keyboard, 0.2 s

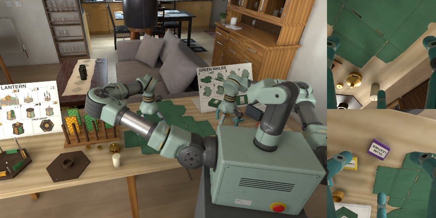R 336 681 877, 0 100 0, -99 0 10, 105, tips 0 -62 147, 52 30 147, -52 30 147. L -65 669 848, 0 100 0, 99 0 -14, 142, tips 0 82 147, 71 -41 147, -71 -41 147. Base. Camera 1605, 1 56 83, 100 -1 0

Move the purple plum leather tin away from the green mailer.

R> d4 f11 s2 x8 thumb 0 3 0 index -2 -1 0 middle 2 -1 0
